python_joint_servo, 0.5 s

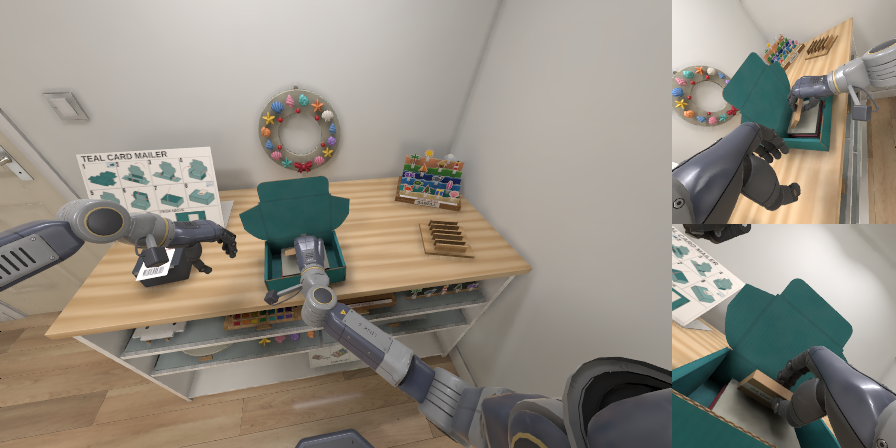R joints 6 22 -52 85 -55 -46 71, 601 14 901, 72 5 -69, 69 5 72, 10, tips 14 30 124, 24 55 125, 7 56 126, -10 43 56, -22 42 51. L joints 64 100 -96 97 114 -45 -23, 508 207 995, 4 -4 -100, -66 75 -5, 44, tips 15 -17 124, 21 -76 125, 4 -76 125, -12 -77 122, -28 -79 109. Torso joints 562. Base. Camera 116 -11 1430, 73 -11 -67, -15 -99 0
right.servo_j([0.100, 0.378, -0.915, 1.490, -0.960, -0.803, 1.245])
right.gripper.move(0.010)
right.move_thumb(0.014, 0.030, 0.124)
right.move_index(0.024, 0.055, 0.125)
right.move_middle(0.007, 0.056, 0.126)
right.move_ring(-0.010, 0.043, 0.056)
right.move_little(-0.022, 0.042, 0.051)
left.servo_j([1.115, 1.751, -1.674, 1.697, 1.986, -0.783, -0.398])
left.gripper.move(0.044)
left.move_thumb(0.015, -0.017, 0.124)
left.move_index(0.021, -0.076, 0.125)
left.move_middle(0.004, -0.076, 0.125)
left.move_ring(-0.012, -0.077, 0.122)
left.move_little(-0.028, -0.079, 0.109)
torso.move(0.562)
base.move(0.000, 0.000, 0.000)

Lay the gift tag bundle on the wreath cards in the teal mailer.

right.servo_j([0.052, 0.511, -0.857, 1.508, -0.517, -0.992, 0.947])
right.gripper.move(0.041)
right.move_thumb(0.015, 0.014, 0.124)
right.move_index(0.024, 0.076, 0.125)
right.move_middle(0.007, 0.077, 0.125)
right.move_ring(-0.010, 0.042, 0.060)
right.move_little(-0.022, 0.041, 0.054)
left.gripper.move(0.045)
left.move_thumb(0.015, -0.016, 0.124)
left.move_middle(0.004, -0.077, 0.126)
left.move_little(-0.027, -0.078, 0.109)
